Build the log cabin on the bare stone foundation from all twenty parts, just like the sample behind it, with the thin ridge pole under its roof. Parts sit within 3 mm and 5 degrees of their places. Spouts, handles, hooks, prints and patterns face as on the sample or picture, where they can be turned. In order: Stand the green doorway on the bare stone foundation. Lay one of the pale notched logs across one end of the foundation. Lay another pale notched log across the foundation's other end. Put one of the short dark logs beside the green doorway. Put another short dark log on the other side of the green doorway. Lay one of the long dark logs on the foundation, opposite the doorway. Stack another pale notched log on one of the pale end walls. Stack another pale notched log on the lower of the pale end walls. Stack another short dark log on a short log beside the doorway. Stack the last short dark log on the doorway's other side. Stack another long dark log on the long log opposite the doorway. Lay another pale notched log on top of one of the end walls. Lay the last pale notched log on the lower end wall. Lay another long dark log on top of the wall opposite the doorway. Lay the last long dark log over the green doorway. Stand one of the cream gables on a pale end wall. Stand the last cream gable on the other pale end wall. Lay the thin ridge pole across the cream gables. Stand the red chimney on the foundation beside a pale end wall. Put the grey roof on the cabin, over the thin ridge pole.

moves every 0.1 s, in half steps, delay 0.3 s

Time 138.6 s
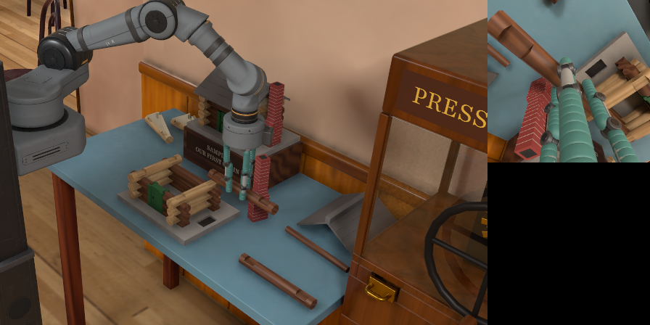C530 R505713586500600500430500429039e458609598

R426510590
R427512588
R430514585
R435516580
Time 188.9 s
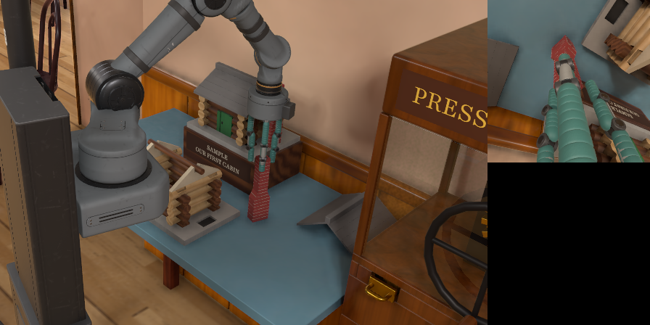C530 R520705606499600501413499451045e482591586

hold
hold
R500496500
R500490500
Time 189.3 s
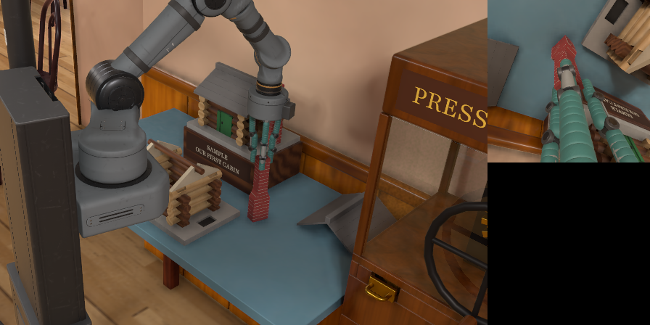C530 R520705606499600501413499451034e482591586

R497478497
R489464493500498500500
R471456483498492500500
R447458470498486500500
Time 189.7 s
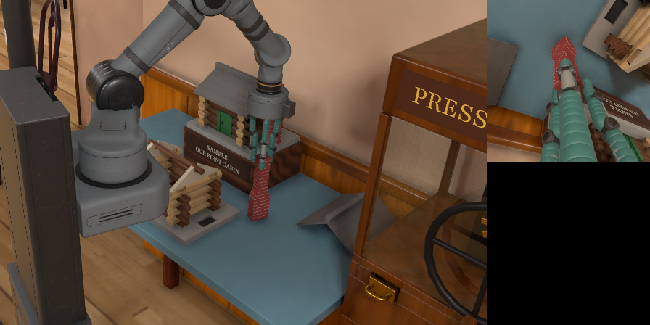C530 R520703606499600501413499451034e482590586

R425472459500480502500
R411486451500476502500
R411500451498476502500
R416510454498478502500
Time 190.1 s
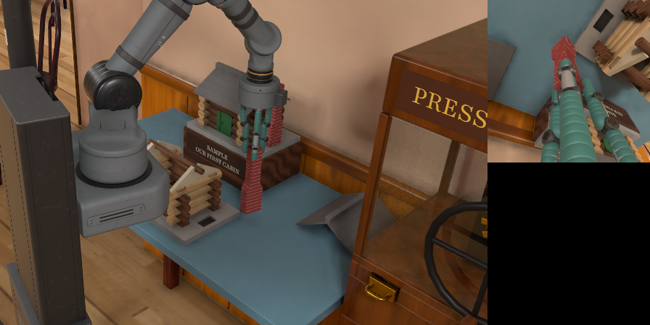C530 R510694600499600501418500443034e470581580

R433514462498482502500
R458514476498488502500
R475514494
R478514514500498502500
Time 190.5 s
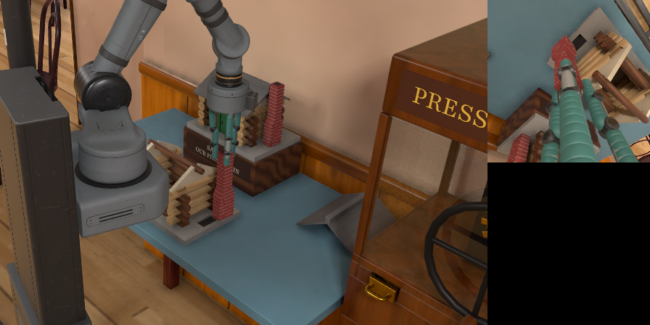C530 R494695591499600500427500431034e460577576

R479512522
R482506516
R490502510
hold
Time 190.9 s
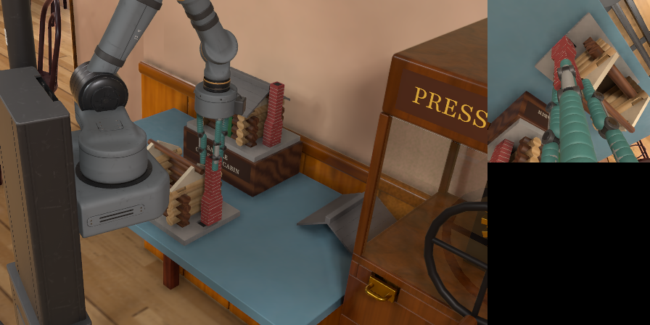C530 R488698591498600500430499428034e457576575

hold
hold
hold
R500502500
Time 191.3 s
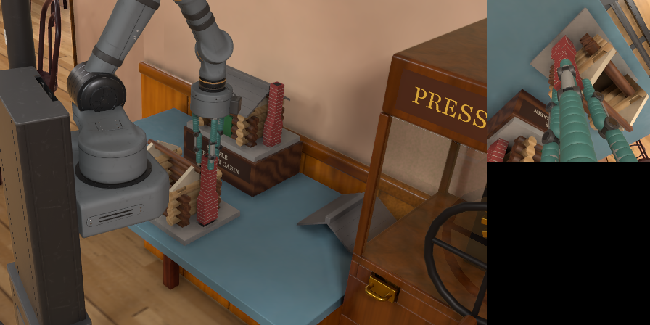C530 R486699593499600500430499428034e456577577

R500504502502500500500
R500506502
R500508500
R500510500
R500510500
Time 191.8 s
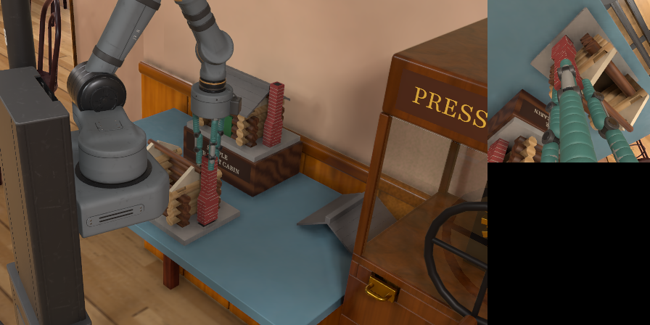C530 R486699593498600501430499428034e457577577

R500508500
hold
hold
hold
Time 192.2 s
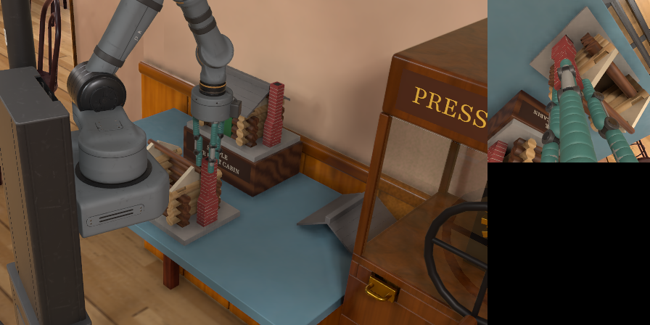C530 R486701593498600501430499428034e458578577

R500500500500500500515
hold
hold
hold
hold
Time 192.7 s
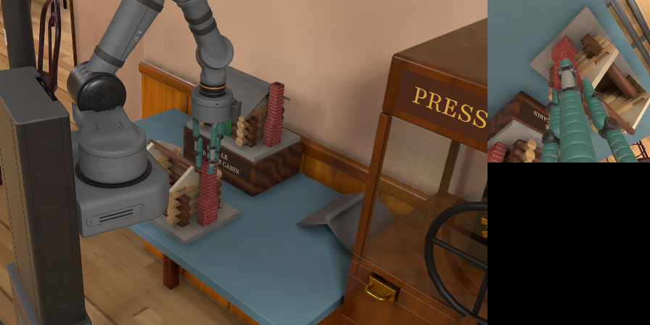C530 R486702593498600501430499428034e459578578

hold
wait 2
R500494500
R500484500
R502466500
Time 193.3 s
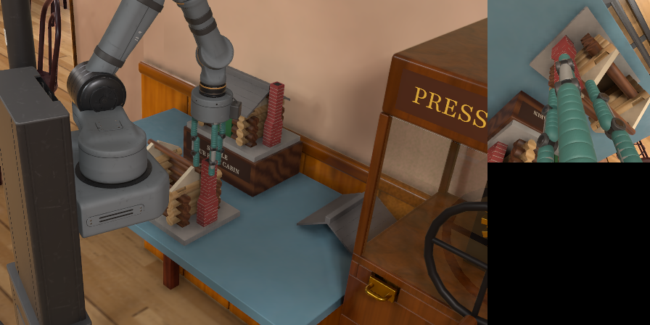C530 R486702593498600501430499428049e459578578

R508450500500496500500
R532446503500486500500
R560454505500472502500
R588472510500460502500
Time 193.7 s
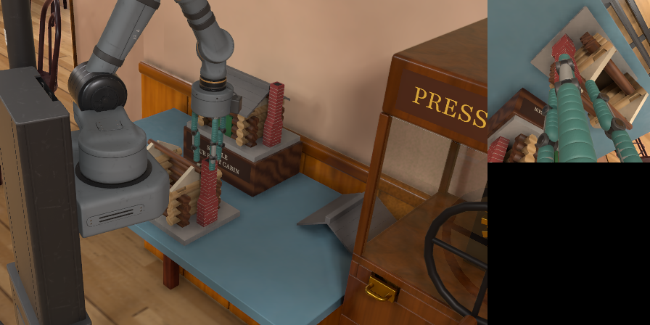C530 R487695593499600501431500428049e455575575

R606492510500452500500
R614510511500450500500e588530518
R612522511500448500500e594540519
R610532511502448500500e597544516
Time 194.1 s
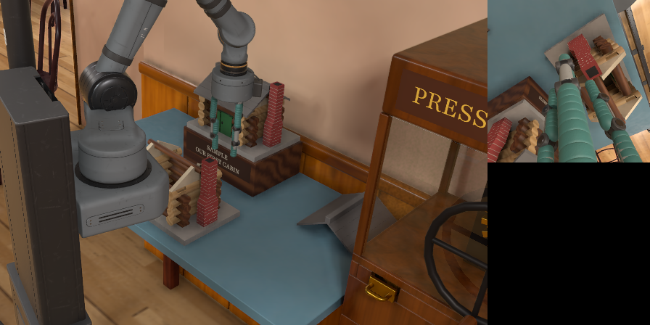C530 R504688595498600500453499412049e464576576

R610538511502450498500
R610542511502450498500
R608542510503450497500
R608544510503452497500
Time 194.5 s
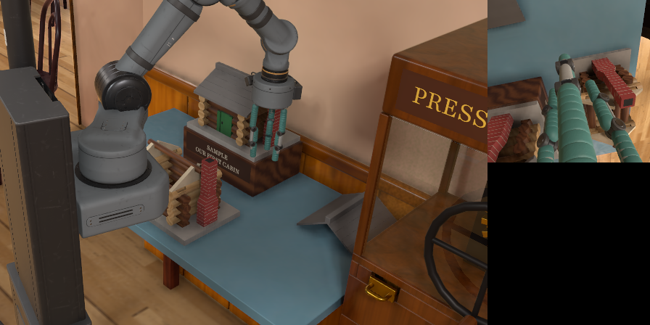C530 R525693597497600500485499401049e480583579

R606548512503452497500
R606550512500452498500
R606552510500452498500
R604554511503454497500
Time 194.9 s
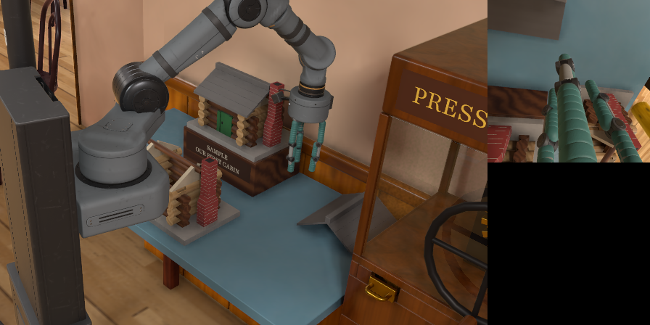C530 R550704600497600500526500403049e506598582

R602556511505454497500
R594556511503458497500
R582554508503464497500
R554544506502476498500
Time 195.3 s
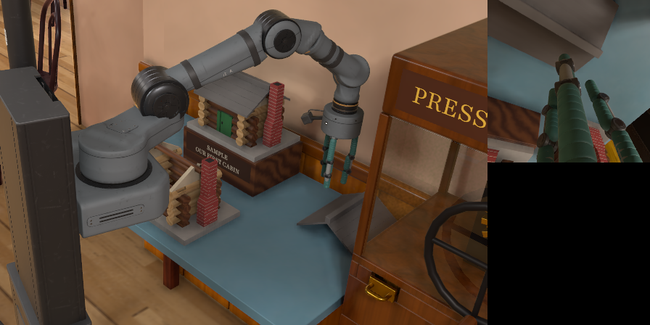C530 R572715602497600499557501418049e526615582

R528530504502486498500
R511516505
hold
hold
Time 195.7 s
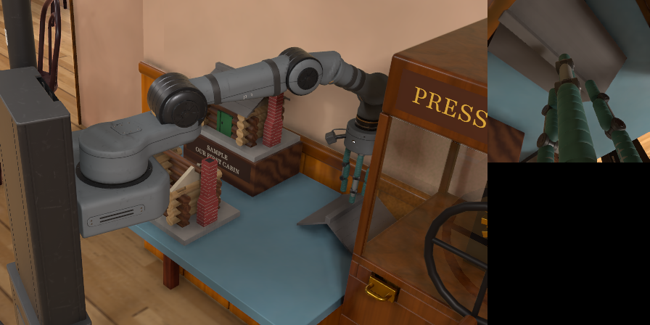C530 R585725603497600499572501431049e536632580

hold
R502508500
R502518502498500498500
R502520502
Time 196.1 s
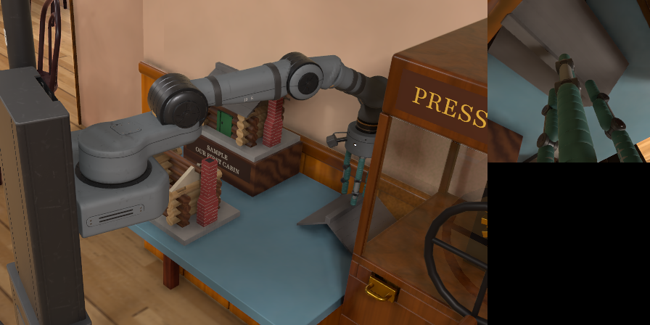C530 R585725603498600500573501431049e536633580

R500520502
R500520500
R500520500
R502516500
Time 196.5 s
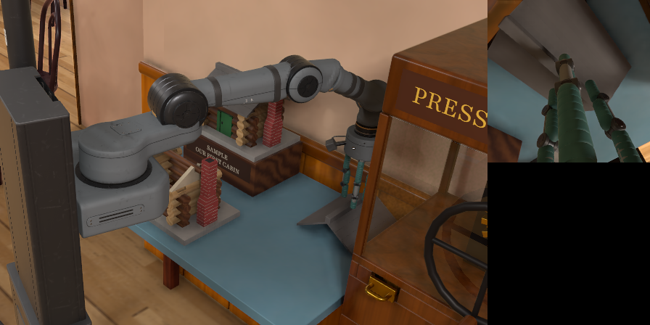C530 R585729604499600499573500431049e536636580

R502512500
R500508500
hold
R500500500
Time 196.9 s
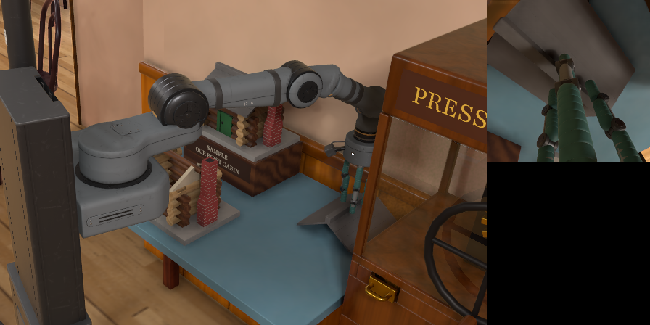C530 R585733604499600499572500431049e536639580

hold
R500500500500500500463
hold
hold
hold
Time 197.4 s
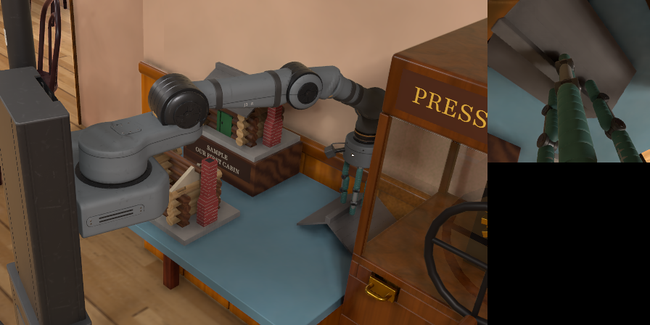C530 R585733604499600499573500431049e536639580

hold
hold
hold
hold
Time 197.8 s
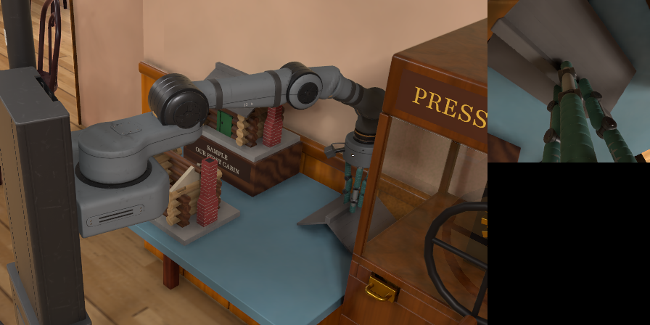C530 R585733604499600499573500431027e536639580

R500498500
R500492500
R496480499
R485462495500494500500
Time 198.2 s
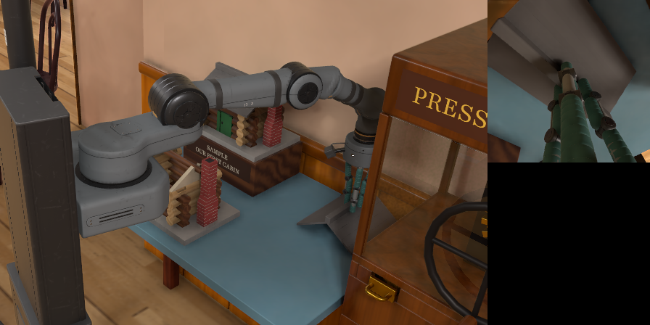C530 R585733604499600499573500431026e536639580

R469444491500488500500e472424508
R443428487500482500500
R422420484498474502500
R408416481498470502500
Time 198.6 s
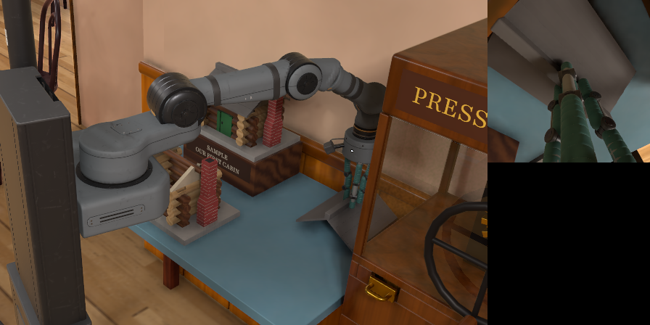C530 R582726603499600500576501434026e533629581

R405416483500468502500
R405418485499466504500
R404418489497466503500
R405418493497468503500
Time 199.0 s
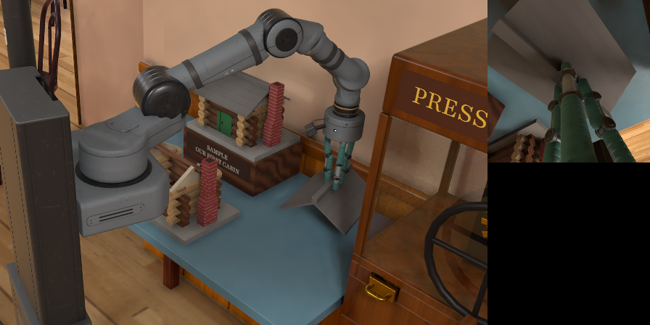C530 R564709599500600500588500452026e518603581

R405418495499466504500
R404420499499466504500
R403420501500466502500
R403424505498464502500
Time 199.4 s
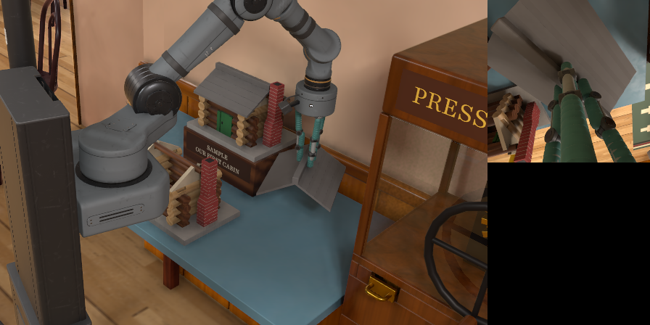C530 R544692598499600500597501475026e499585578

R400430508498464502500
R394450515499462504500
R387474520499458504500
R384496525500456502500
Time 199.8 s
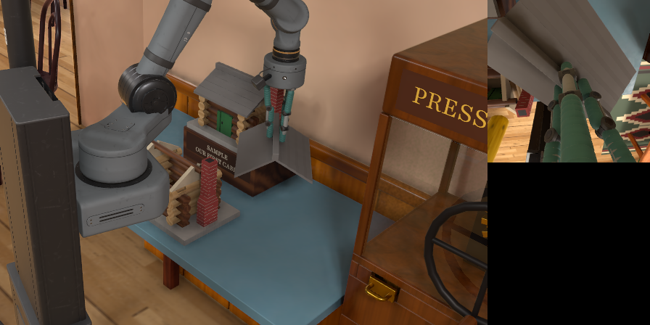C530 R526678598500600500600500498026e483576575

R382512531500456502500
R385526536500458502500
R389534538500458502500e445502516
R392536543502458502500
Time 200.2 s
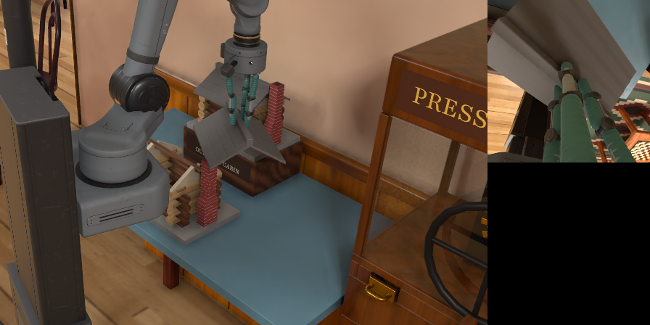C530 R502674602500600500596501529026e463570572

R395538546502460502500
R406542544500466502500
R421546540502472502500
R451542526502482502500
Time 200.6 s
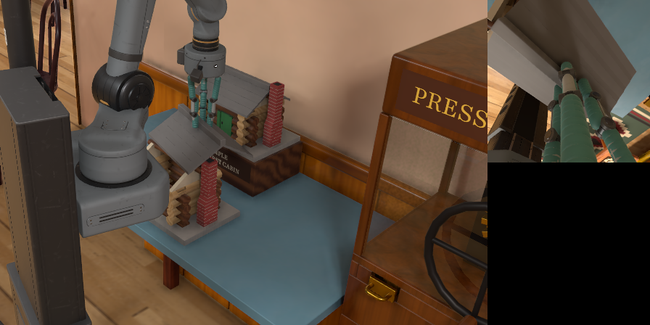C530 R478681611499600500582501557026e450570575

R479532512502492500500
R497514503502498500500
hold
R500498498
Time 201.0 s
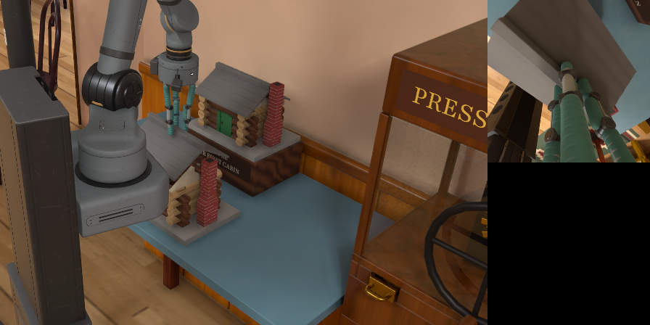C530 R463692618499600500570501571026e446572584

hold
hold
R502500498498498500500
R502506498497498497500
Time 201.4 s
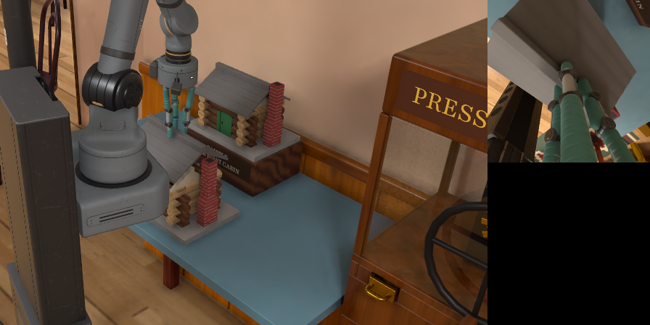C530 R463692618498600500570501571026e446572585

R500522498
R500536500
R500536500
R500530500
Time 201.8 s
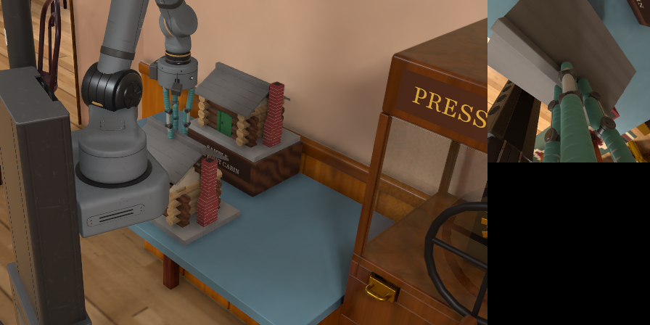C530 R464695618500600499570501572026e447573587

R500522500
R500514500
R500506500
hold
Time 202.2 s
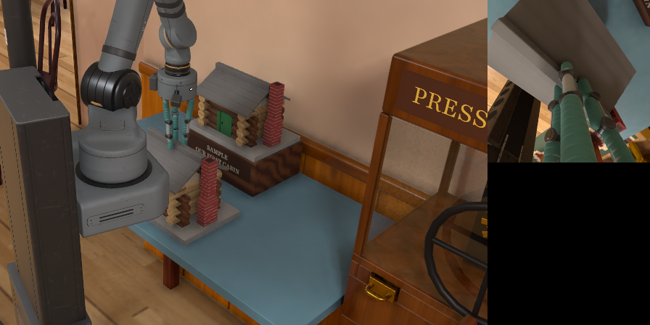C530 R464702618500600499570501572026e449576592

hold
R500500500500500500511
hold
hold
hold
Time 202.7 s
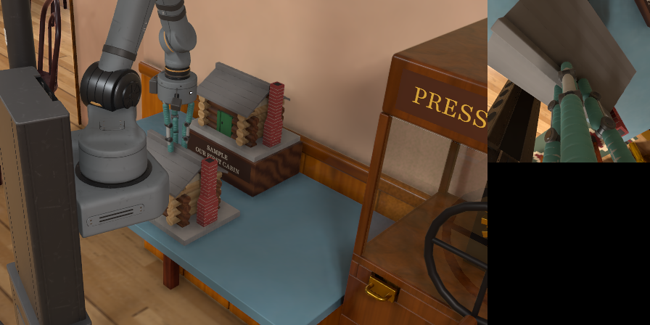C530 R464703618500600499570501572026e450577593

hold
hold
hold
hold
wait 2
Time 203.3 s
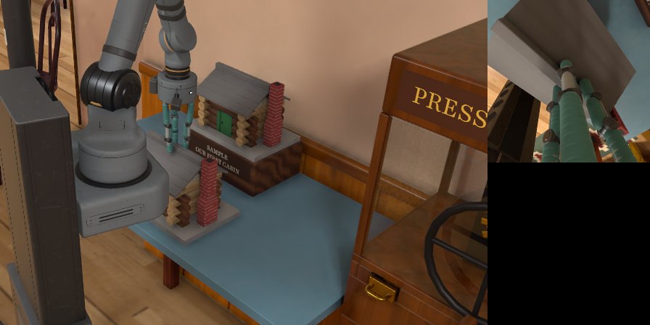C530 R464703618500600499570501572037e450577594

R498496500500500500540
R498488500500500500540
R498472498500500500540
R501458496500500500539
R499442487
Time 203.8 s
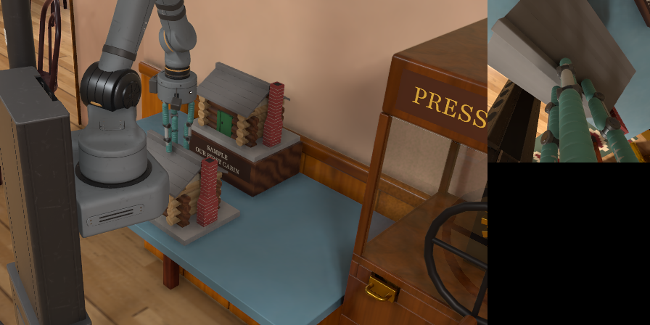C530 R463702618500600499569501572040e450577593

R496430481
R494426474
R492430472
R495450476e471490455
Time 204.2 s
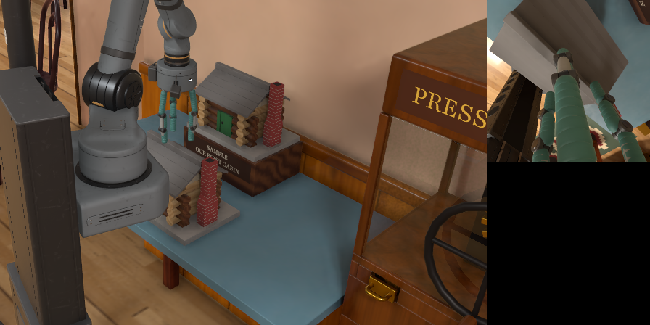C530 R463690616500600499569501572074e445571582

R497470485e481498477
R499488496498500502500
hold
hold
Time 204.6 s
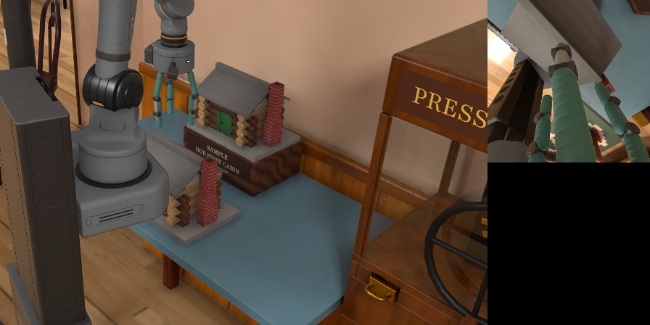C530 R462679611500600500569501572079e439568571

R500500498
hold
hold
hold
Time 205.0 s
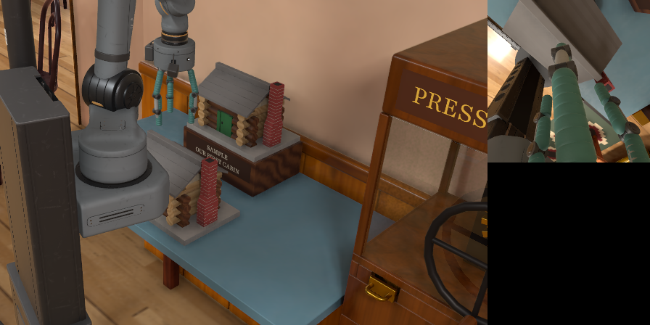C530 R462678611499600499569502572079e439569571

hold
hold
hold
hold
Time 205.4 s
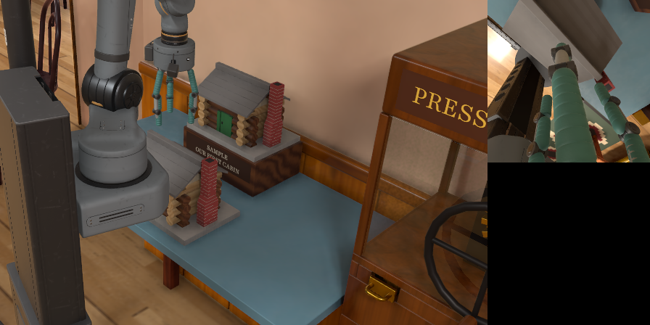C530 R462678611499600499569502572079e439569571

hold
hold
hold
hold
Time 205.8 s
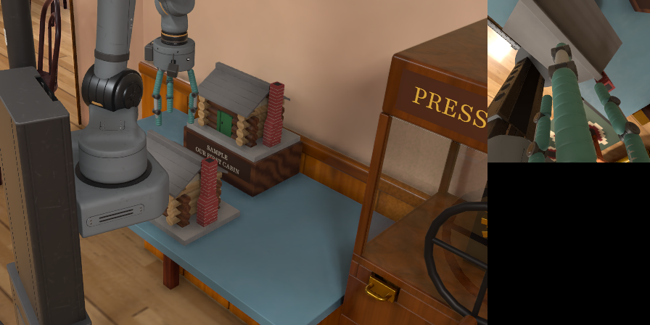C530 R462678611499600499569502572079e439569571

done
